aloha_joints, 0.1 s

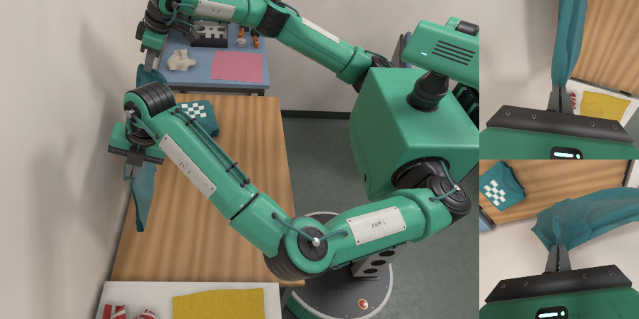R joints 112 15 -84 51 -92 97 -141, 784 -128 479, 34 0 -94, 3 100 1, 3. L joints 103 25 -76 65 79 -97 -53, 777 193 417, 34 0 -94, -94 1 -34, 3. Torso joints 626. Base. Camera 570 647 999, -5 -65 -76, -100 2 5
[1.796, 0.440, -1.324, 1.130, 1.381, -1.697, -0.918, 0.02, 1.959, 0.256, -1.467, 0.897, -1.612, 1.685, -2.468, 0.03, 0.626, 0.000, 0.000, 0.000]

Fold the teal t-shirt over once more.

[1.797, 0.430, -1.324, 1.111, 1.375, -1.690, -0.927, 0.00, 1.957, 0.255, -1.466, 0.890, -1.617, 1.671, -2.503, 0.00, 0.626, 0.000, 0.000, 0.000]
